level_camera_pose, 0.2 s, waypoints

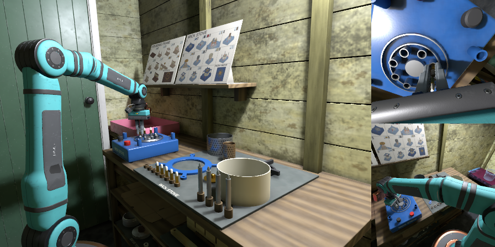R -261 279 1293, 0 100 0, -97 0 25, 11. Camera 391, -1 18 98, 100 4 0
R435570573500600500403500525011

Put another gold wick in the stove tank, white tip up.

R435571573500600500403500525008
